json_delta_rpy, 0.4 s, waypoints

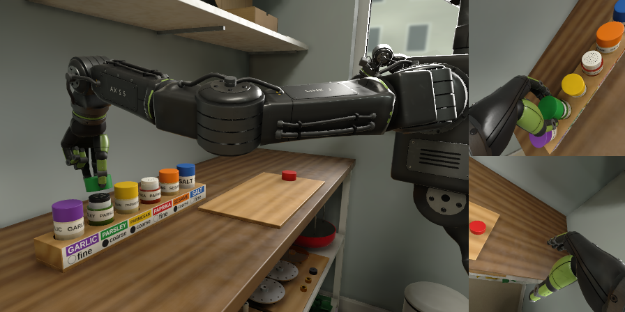R 453 -368 256, 0 -1 -100, 100 0 0, 96, tips 15 -12 123, 21 106 124, 4 106 125, -13 107 122, -28 104 102. L 535 547 138, -19 2 -98, -98 10 19, 41, tips 15 -17 124, 24 -73 125, 6 -73 125, -10 -42 56, -22 -42 51. Base. Camera -132 811 333, 69 -69 -21, -70 -71 2

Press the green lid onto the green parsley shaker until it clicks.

{"right": {"position": {"x": -0.2, "y": 0.1, "z": 0.1}, "rotation": {"roll": 0.4, "pitch": -0.1, "yaw": -0.1}}, "left": {"position": {"x": 1.4, "y": 1.4, "z": -16.0}, "grip": 0.27, "thumb": {"thumb_x": 3.9, "thumb_y": -41.4, "thumb_z": -14.2}, "index": {"index_x": -2.7, "index_y": 21.3, "index_z": -5.8}, "middle": {"middle_x": -0.6, "middle_y": 20.4, "middle_z": -7.3}, "ring": {"ring_x": -0.2, "ring_y": -0.2, "ring_z": -0.2}, "little": {"little_x": 0.4, "little_y": 0.0, "little_z": -0.1}}, "base": {"forward": 0.1, "left": 0.2, "turn_left": 0.0}}
